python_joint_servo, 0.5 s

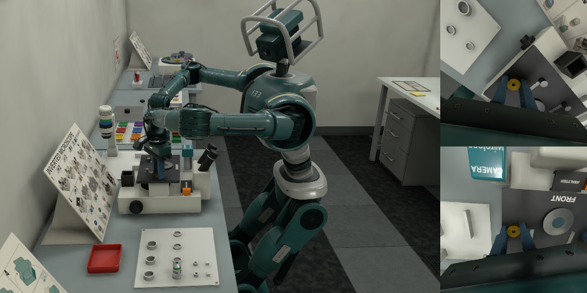R joints 94 29 -100 100 91 -81 -128, 454 -91 159, 1 1 -100, -30 95 1, 25. L joints 101 25 -109 98 99 -75 102, 452 79 159, -1 -1 -100, 53 -85 0, 24. Torso joints 381. Base. Camera 367 1456 847, -8 -92 -39, -100 8 3
right.servo_j([1.637, 0.514, -1.748, 1.737, 1.596, -1.406, -2.225])
right.gripper.move(0.025)
left.servo_j([1.758, 0.442, -1.904, 1.702, 1.725, -1.300, 1.773])
left.gripper.move(0.024)
torso.move(0.381)
base.move(0.000, 0.000, 0.000)

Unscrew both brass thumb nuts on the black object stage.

right.servo_j([1.634, 0.511, -1.747, 1.736, 1.595, -1.412, -2.895])
right.gripper.move(0.016)
left.servo_j([1.789, 0.429, -1.946, 1.695, 1.757, -1.272, 2.430])
left.gripper.move(0.016)
